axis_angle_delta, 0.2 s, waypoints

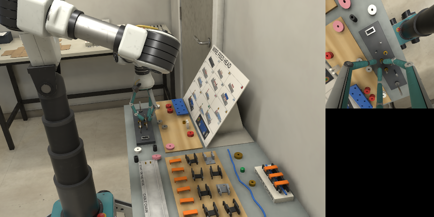R 348 26 53, 0 0 -100, -54 84 0, 23, tips 0 -17 199, 16 9 199, -15 9 199. Camera 279 -1098 715, 11 87 -49, 99 -15 -5

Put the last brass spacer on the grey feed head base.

position: 4.7 -0.2 1.7; rotation: 0.01 0.01 1.00 4.5; gripper: 2.4; thumb: 0.0 -0.1 0.0; index: 0.1 0.0 0.0; middle: 0.0 0.0 0.0
